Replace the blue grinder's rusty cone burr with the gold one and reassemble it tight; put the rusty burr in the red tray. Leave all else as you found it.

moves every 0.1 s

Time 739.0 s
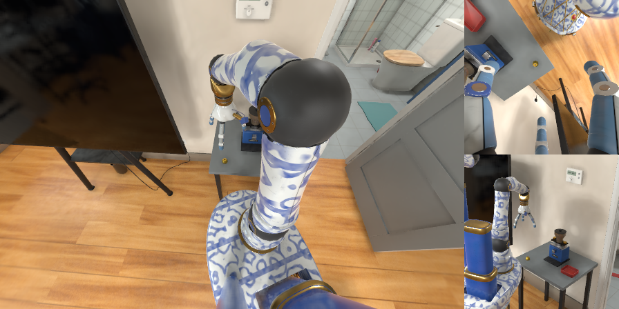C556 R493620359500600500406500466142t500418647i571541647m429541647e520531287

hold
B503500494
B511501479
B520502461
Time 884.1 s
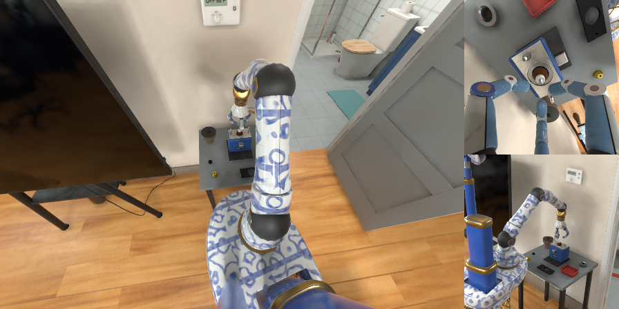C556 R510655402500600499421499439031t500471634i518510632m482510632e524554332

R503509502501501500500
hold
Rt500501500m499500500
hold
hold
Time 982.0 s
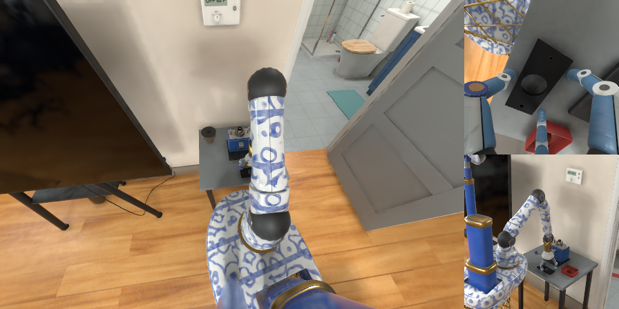C556 R528699358500600500486500599094t500445647i548527647m452528647e521558336

hold
hold
Rt500503500i497499500m502499500
Rt500506500i495498500m504497500
Rt500505500
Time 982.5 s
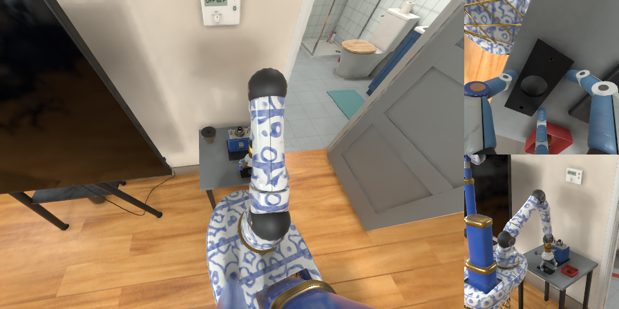C556 R528699358500600500486500599087t500449647i545526646m454526647e522558336

Rt500505500i496497500m504497500
Rt500499500i496497500m504498500
Rt500499500i496497500m504498500
Ri496498500m504498500
Ri496498500m504498500
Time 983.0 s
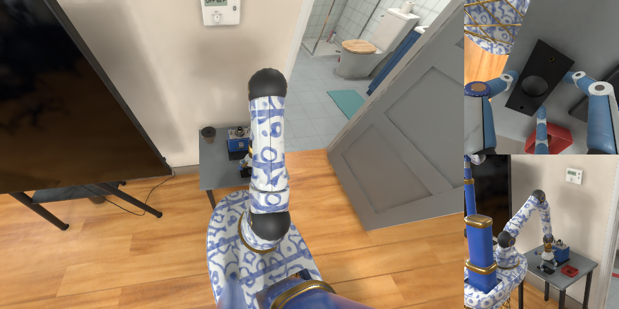C556 R528699358500600500486500599079t500449647i539523647m460523647e522558336

Ri496498500m504498500
Ri496497500m504497500
Ri496497500m504497500
Ri500499500m504497500
Ri501500500m505497500
Rt500502500i498499500m502499500
Rt500506500i493496499m505497499
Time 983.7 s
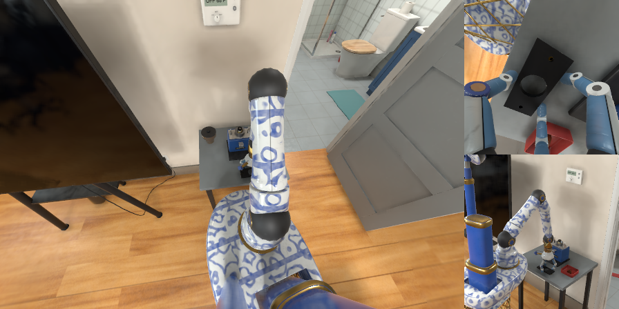C556 R528699358500600500486500599073t500448647i536521647m466520647e522558336

Rt500510499i489493497m508494497
Rt500511499i489493497m510493497
Rt500512499i491493498m509492498
Rt500513498i494493498m507492498
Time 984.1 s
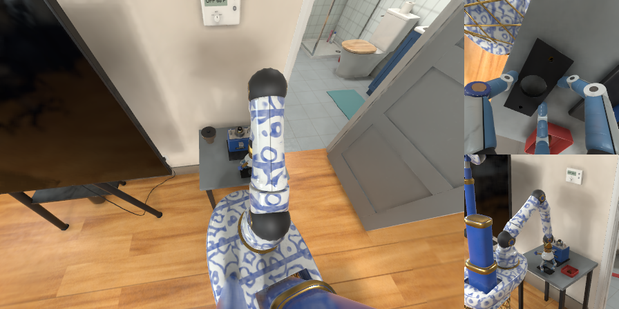C556 R528700358500600500486500599063t500450647i528520645m471519646e522558336

Rt500511499i497492499m504492499
hold
R500499500i498491499m503491499
R500494500
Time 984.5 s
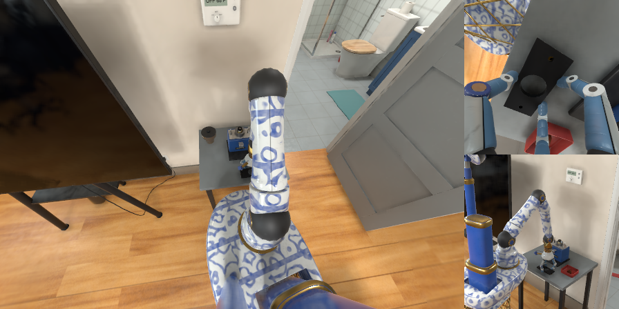C556 R528699358500600500486500599063t500450647i529519646m471519646e522558336

R500489500
R500482500i498492499m502491498
R499476502
R498468505
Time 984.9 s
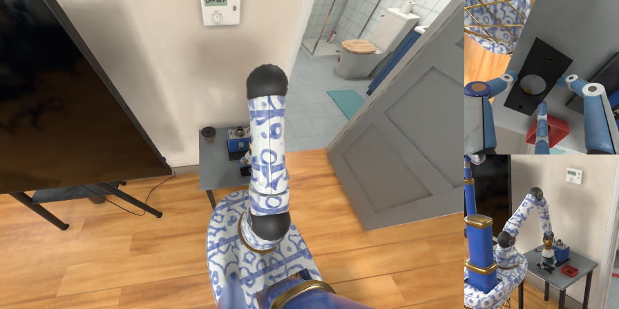C556 R528692358500600500486500599063t500449647i529518646m471518646e520553331

R497460508i499492498m501491498
R496453511
R495449514
R493450520500500500500
